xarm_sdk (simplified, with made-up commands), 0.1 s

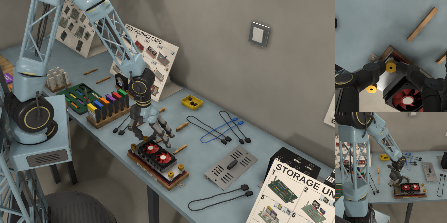R 478 -39 69, 1 0 -100, 89 -46 1, 16, tips 0 -21 175, 30 106 171, 0 18 178, -30 103 172. Base. Camera 275 -1038 983, 23 76 -61, 96 -28 0
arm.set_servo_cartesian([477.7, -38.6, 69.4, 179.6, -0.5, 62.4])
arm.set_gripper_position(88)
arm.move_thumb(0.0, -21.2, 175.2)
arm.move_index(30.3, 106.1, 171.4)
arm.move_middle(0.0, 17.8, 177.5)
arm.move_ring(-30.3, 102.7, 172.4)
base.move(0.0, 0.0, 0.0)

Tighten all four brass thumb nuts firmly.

arm.set_servo_cartesian([477.7, -38.5, 70.8, 179.7, -0.4, 62.3])
arm.set_gripper_position(89)
arm.move_thumb(0.0, -21.1, 174.8)
arm.move_index(30.3, 108.4, 170.7)
arm.move_middle(0.0, 18.2, 177.1)
arm.move_ring(-30.3, 106.9, 170.2)
base.move(0.1, 0.0, 0.0)
